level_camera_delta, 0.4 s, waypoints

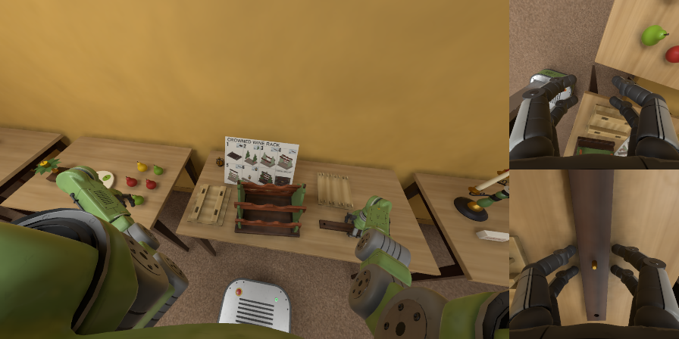R 514 902 312, 0 100 0, -15 0 -99, 52, tips 19 -34 147, 18 34 147, -18 34 146, -18 -34 146. L -564 701 310, 0 100 0, -15 0 99, 51, tips 18 33 147, 18 -34 147, -18 -34 147, -18 34 147. Base. Camera 917, 0 79 62, 100 0 0

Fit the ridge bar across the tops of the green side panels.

R500500500499500500491t500505500i500496500m500495500r500505500 L501499500500501501499t500500500i500499500m500499500r500501500 B500499500
